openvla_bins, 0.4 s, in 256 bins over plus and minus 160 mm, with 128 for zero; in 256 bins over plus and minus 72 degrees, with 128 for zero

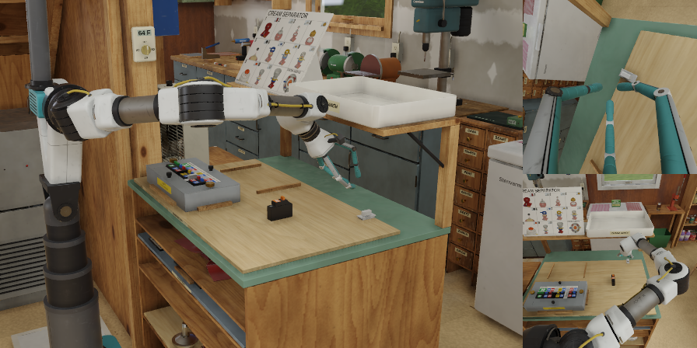R 264 19 1816, 61 63 48, -71 70 -2, 31, tips 0 -22 200, 19 11 199, -19 11 200. Base. Camera 1558, -1 -95 -30

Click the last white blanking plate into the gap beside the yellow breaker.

141 154 132 127 125 124 45 128 128 128 128 128 128 128 128 128 128 128 128
